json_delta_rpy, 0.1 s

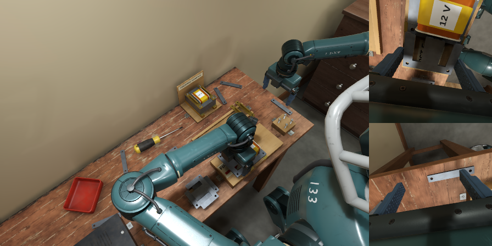R 432 -308 40, 0 0 -100, -100 0 0, 104. L 332 29 62, 0 0 -100, -100 0 0, 95. Base. Camera 143 298 787, 47 -28 -84, -61 -78 -9

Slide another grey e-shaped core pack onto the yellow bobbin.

{"left": {"position": {"x": 0.3, "y": -5.0, "z": -1.7}, "grip": 0.78}}
